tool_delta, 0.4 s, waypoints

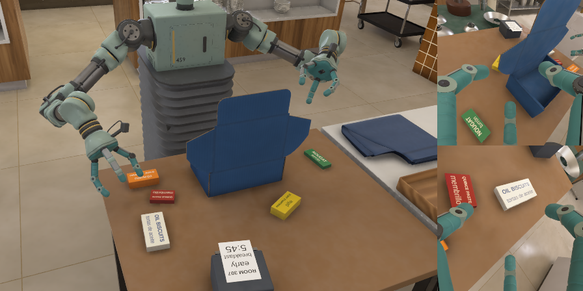R -231 723 887, 57 62 -54, -61 -12 -78, 103, tips 0 -61 147, 51 29 147, -51 29 147. L 318 568 1159, -37 37 -85, -76 -65 5, 71, tips 0 50 147, 35 -20 147, -35 -20 147. Base. Camera 815, 2 56 83, 100 -4 0

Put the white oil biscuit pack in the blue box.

R566510582477466504502t500500500i502501500m498501500 L524523531492481464477t500482500i492505500m508505500 B500500500
